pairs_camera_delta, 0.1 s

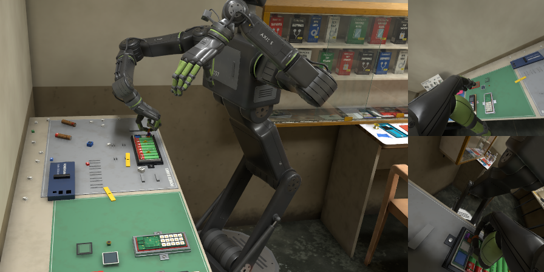R -217 -14 1877, -8 90 43, 97 -3 25, 0, tips 18 36 106, 20 55 108, 7 44 63, -10 43 56, -22 42 51. L -28 -134 1288, -7 90 43, 82 -19 53, 96, tips 15 12 123, 21 -106 124, 4 -106 125, -13 -107 122, -28 -104 102. Base. Camera 840, 7 -90 -43

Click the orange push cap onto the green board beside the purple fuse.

R: position x=-1 y=+5 z=+1 rotation rx=-0.2 ry=+0.2 rz=-1.6 grip=+1 thumb thumb_x=+0 thumb_y=+5 thumb_z=-3 index index_x=+1 index_y=-6 index_z=-3 middle middle_x=+0 middle_y=+0 middle_z=+0 ring ring_x=+0 ring_y=+0 ring_z=+0 little little_x=+1 little_y=-1 little_z=+1 | L: position x=+0 y=+0 z=+0 | base forward=+0 left=+0 turn_left=+0.0
